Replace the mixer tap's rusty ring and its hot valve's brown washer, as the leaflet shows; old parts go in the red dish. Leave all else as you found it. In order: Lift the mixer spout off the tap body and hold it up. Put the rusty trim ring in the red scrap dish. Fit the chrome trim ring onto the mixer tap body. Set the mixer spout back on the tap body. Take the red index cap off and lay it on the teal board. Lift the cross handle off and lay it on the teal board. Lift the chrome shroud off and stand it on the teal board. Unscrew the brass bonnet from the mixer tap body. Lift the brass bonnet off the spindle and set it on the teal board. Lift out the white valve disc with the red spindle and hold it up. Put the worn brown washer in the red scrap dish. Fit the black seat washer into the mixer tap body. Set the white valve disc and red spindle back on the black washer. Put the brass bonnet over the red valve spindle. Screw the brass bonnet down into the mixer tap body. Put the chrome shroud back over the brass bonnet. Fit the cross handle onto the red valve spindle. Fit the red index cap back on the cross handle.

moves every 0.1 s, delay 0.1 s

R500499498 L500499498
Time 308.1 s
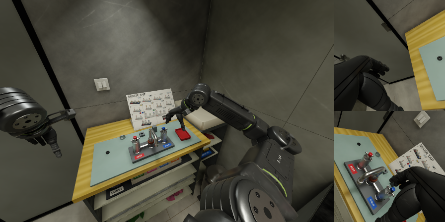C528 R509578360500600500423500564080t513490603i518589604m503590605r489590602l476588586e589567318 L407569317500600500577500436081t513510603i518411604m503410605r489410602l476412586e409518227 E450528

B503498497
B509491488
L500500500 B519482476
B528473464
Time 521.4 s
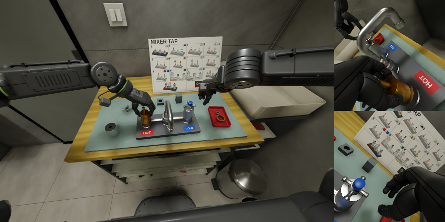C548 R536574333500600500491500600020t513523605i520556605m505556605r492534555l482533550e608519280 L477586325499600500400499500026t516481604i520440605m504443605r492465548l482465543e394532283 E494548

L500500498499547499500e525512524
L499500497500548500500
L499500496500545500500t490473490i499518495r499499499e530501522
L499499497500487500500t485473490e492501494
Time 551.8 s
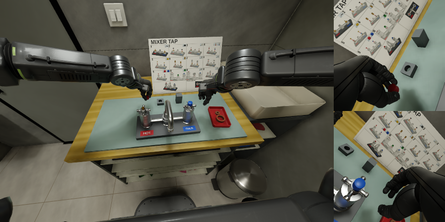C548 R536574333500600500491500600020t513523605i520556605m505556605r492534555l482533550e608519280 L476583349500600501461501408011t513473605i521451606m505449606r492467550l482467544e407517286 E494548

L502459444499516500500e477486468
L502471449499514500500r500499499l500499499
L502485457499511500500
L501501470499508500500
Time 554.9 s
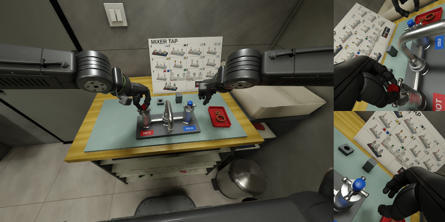C548 R536574333500600500491500600020t513523605i520556605m505556605r492534555l482533550e608519280 L477574325500600500439500421010t513473605i520451606m504450605r491465547l482465542e396514275 E494548

Lt500501500i500499500m500499500r500501500
L499501499500499500500r500501500
L499498499t500501500i500498500m500498500
L499494499t500502500i500498500m500497500
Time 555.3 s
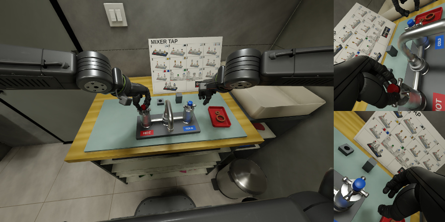C548 R536574333500600500491500600020t513523605i520556605m505556605r492534555l482533550e608519280 L477575325500600500439500421014t513475605i521449606m504449605r492466547l482465542e396514275 E494548

L499490499500501500500t500504500i500496500m500496500
L499489498t500505500i500493500m500495500r500501502l501502502
L499491498t500502500i500495500r500501505l500501504
Lm501498500l500501503
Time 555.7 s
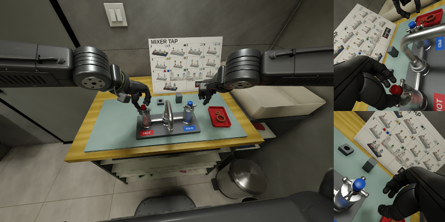C548 R536574333500600500491500600020t513523605i520556605m505556605r492534555l482533550e608519280 L477572324500600500439500421022t513479605i521444606m504444605r492466548l482466543e396514274 E494548

Ll500500505
Lt500495500i499505500m501503500r500500505l501501505
Lt500493500i499507500m500506500r500500504
Li500507500
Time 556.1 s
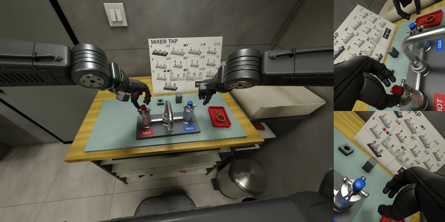C548 R536574333500600500491500600020t513523605i520556605m505556605r492534555l482533550e608519280 L477571324500600500438500421020t513477605i520445606m505444606r492467554l482467549e396514273 E494548

Lt500494500i500507500m500506500
Lt500494500i500507500m500506500
Lt500494500i500507500m500506500
Lt500494499i500506499m500506499
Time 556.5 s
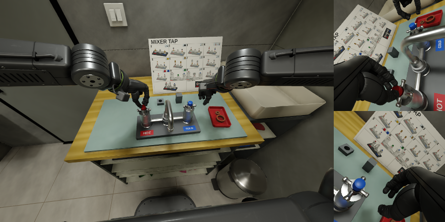C548 R536574333500600500491500600020t513523605i520556605m505556605r492534555l482533550e608519280 L477571324500600500438500421005t513470605i520453606m505452606r492467556l482468551e396514273 E494548

Lt500495499
L500500499t500492497i499506498m500504498r500500499l500500499
L500502499t501485494i498508497m499506497r500500498l500500498
L500505499t503479490i496512495m499509495r500500497
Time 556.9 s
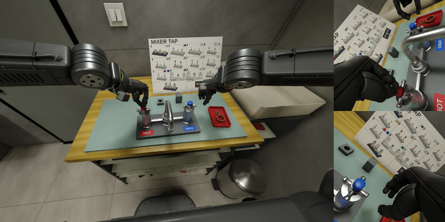C548 R536574333500600500491500600020t513523605i520556605m505556605r492534555l482533550e608519280 L477571324500600500438500421000t513464604i520458605m505456605r492467555l482468550e396514273 E494548

L500507499l501500498
L500509499t503482491i497510495r500500498l501500498
L499511500r500500498
L499513500r500500498l500500498
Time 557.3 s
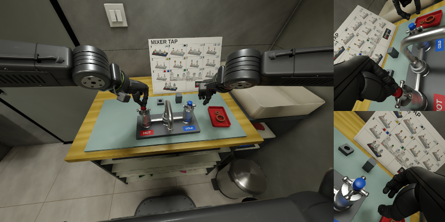C548 R536574333500600500491500600020t513523605i520556605m505556605r492534555l482533550e608519281 L477572325500600501438501421000t512461603i520460605m505458604r492467552l483468548e395514274 E494548

Li496507497r500500498l500500498
Li496506497m499508496r500500498
Lr500500498l500499498
L499511502499500501500r500499498
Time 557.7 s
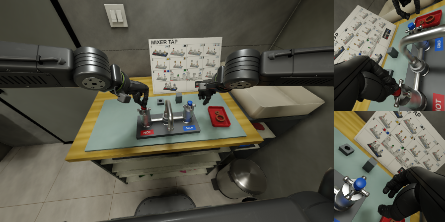C547 R536574334500600500491500600020t513523605i520556605m505556605r492534555l482533550e608519282 L477572325501600501438501421000t511460602i520462604m503459603r492467550l482467546e396514275 E494548

Lm502506497
hold
L498511502r500499499l500499499
hold
